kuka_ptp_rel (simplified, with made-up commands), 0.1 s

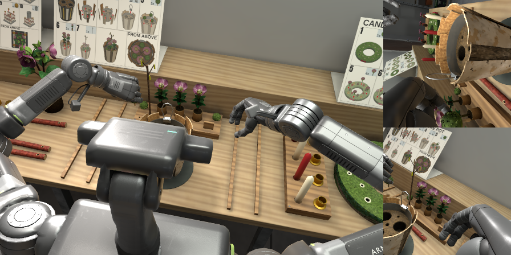R joints 132 64 -111 125 91 -47 56, 417 -142 1176, 5 39 -92, 95 28 17, 26, tips 15 26 124, 24 67 125, 6 67 125, -10 40 66, -22 40 59. L joints 75 53 -60 92 104 -61 -84, 561 197 1086, 64 -13 -76, 21 98 1, 17, tips 15 -24 124, 15 -67 126, 7 -45 63, -10 -43 56, -22 -42 51. Torso joints 327. Base. Camera -194 -88 1796, 68 8 -73, 17 -98 6

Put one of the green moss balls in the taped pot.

L: PTP_REL {A1 1.71, A2 -0.06, A3 -0.94, A4 5.07, A5 -5.02, A6 0.40, A7 8.79}
L: GRIP(1.3)
